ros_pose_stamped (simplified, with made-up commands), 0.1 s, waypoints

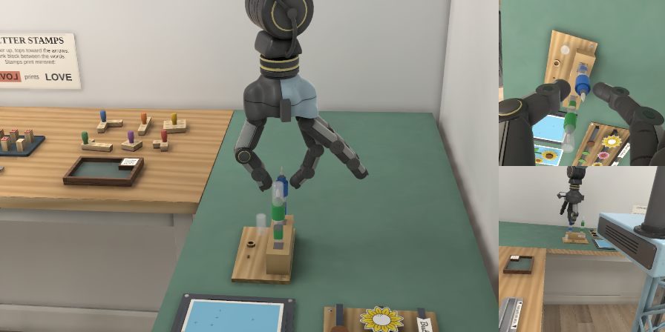R 695 152 133, 0 0 -100, 100 2 0, 28, tips 0 -27 176, 30 124 157, 0 25 178, -30 124 157. Camera 572 -835 630, 7 90 -43, 100 -9 -3
pose: {position: {x: 0.6949, y: 0.1518, z: 0.1331}, orientation: {x: 0.700, y: 0.714, z: 0.000, w: 0.002}}
gripper: {position: 0.0281}
thumb: {thumb_x: 0.0000, thumb_y: -0.0268, thumb_z: 0.1757}
index: {index_x: 0.0303, index_y: 0.1244, index_z: 0.1572}
middle: {middle_x: 0.0000, middle_y: 0.0246, middle_z: 0.1781}
ring: {ring_x: -0.0303, ring_y: 0.1243, ring_z: 0.1567}

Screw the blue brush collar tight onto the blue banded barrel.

pose: {position: {x: 0.6950, y: 0.1519, z: 0.1330}, orientation: {x: 0.434, y: 0.901, z: 0.002, w: 0.000}}
gripper: {position: 0.0288}
thumb: {thumb_x: 0.0000, thumb_y: -0.0276, thumb_z: 0.1757}
index: {index_x: 0.0303, index_y: 0.1246, index_z: 0.1576}
middle: {middle_x: 0.0000, middle_y: 0.0247, middle_z: 0.1780}
ring: {ring_x: -0.0303, ring_y: 0.1244, ring_z: 0.1566}
